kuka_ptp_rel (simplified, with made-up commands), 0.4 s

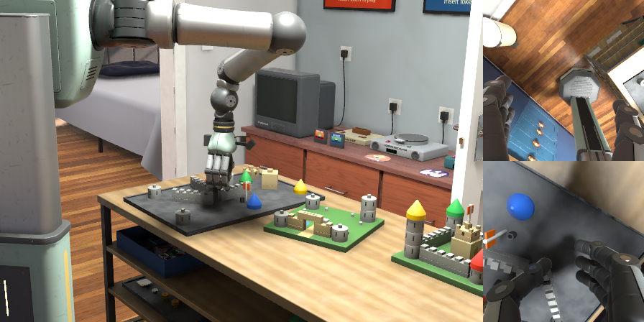R joints 77 83 -106 123 -69 -14 -39, 317 -407 93, -6 1 -100, -97 25 6, 30, tips 0 -25 145, 23 23 147, 0 23 147, -23 23 147. L joints 143 38 -130 107 -76 36 -120, 500 252 424, 0 0 -100, 0 -100 0, 126, tips 0 76 145, 23 -74 147, 0 -74 147, -23 -74 147. Torso joints 857. Base. Camera -1348 -641 613, 96 10 -26, 11 -99 1

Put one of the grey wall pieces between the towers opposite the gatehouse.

R: PTP_REL {A1 -0.10, A2 -14.38, A3 1.04, A4 -1.92, A5 -1.79, A6 -1.44, A7 8.42}
R: GRIP(29.8)
L: PTP_REL {A1 0.00, A2 0.10, A3 0.05, A4 0.27, A5 0.07, A6 -0.14, A7 0.22}
SET_torso({t1 1.1})
